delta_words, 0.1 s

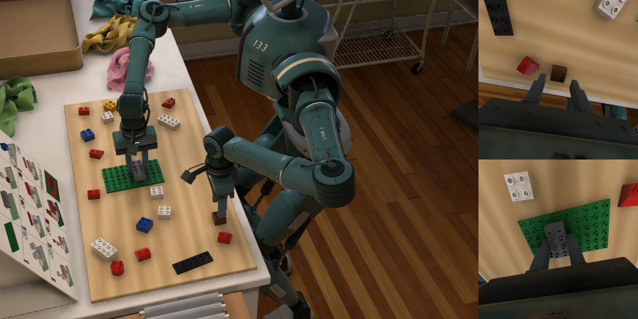R -248 1193 1333, 0 100 0, -95 0 -30, 31. L -20 1167 1165, 0 100 0, -26 0 96, 46. Base. Camera 2035, 2 66 75, 100 -3 0

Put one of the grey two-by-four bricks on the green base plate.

R left 1 down 13 tipaway 0 close 13 L right 0 B500500500
